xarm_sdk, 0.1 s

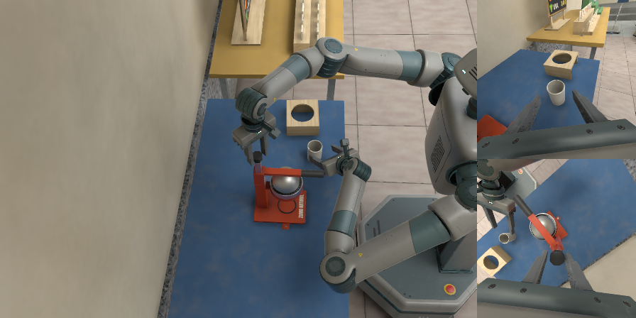R 695 64 337, 0 0 -100, 76 65 0, 45. L 471 -102 109, 36 -70 -62, -88 -47 0, 82. Base. Camera 579 901 1581, 12 -55 -83, -99 -6 -10
right.set_servo_cartesian([694.9, 63.9, 337.1, -180.0, 0.0, 130.6])
right.set_gripper_position(301)
left.set_servo_cartesian([471.2, -102.2, 108.5, 179.6, -51.8, -61.9])
left.set_gripper_position(545)
base.move(0.0, 0.0, 0.0)

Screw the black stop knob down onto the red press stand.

right.set_servo_cartesian([694.6, 64.1, 336.0, -179.9, 0.0, 166.6])
left.set_servo_cartesian([471.2, -102.0, 108.5, 179.6, -51.8, -62.0])
